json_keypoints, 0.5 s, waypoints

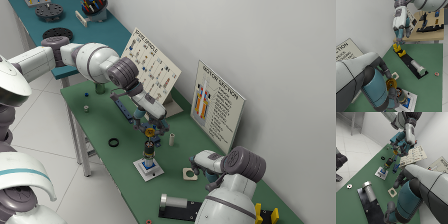R 640 -287 218, 0 1 -100, 4 100 1, 27, tips 24 25 133, 25 91 135, 9 54 93. L 591 -22 228, -11 -12 -99, -71 70 -1, 19, tips 24 -31 134, 26 -83 136, 8 -56 79. Base. Camera 162 -707 1143, 42 57 -70, 84 -54 7
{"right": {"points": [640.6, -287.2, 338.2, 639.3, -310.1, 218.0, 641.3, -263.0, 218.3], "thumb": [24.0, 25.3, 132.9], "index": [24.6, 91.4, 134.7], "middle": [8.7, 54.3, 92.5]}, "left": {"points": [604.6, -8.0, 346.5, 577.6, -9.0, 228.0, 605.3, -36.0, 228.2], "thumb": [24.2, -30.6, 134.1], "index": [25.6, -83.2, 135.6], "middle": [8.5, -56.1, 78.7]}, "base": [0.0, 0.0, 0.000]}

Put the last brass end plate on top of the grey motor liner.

{"right": {"points": [640.4, -287.2, 338.3, 639.2, -310.3, 218.2, 641.2, -262.7, 218.5], "thumb": [24.0, 25.3, 132.8], "index": [24.5, 91.4, 134.7], "middle": [8.7, 54.3, 92.7]}, "left": {"points": [604.5, -8.0, 338.9, 583.1, -14.3, 220.4, 599.8, -30.7, 220.6], "thumb": [24.3, -36.1, 132.1], "index": [26.6, -77.0, 133.1], "middle": [8.5, -55.6, 79.1]}, "base": [0.0, 0.1, 0.000]}
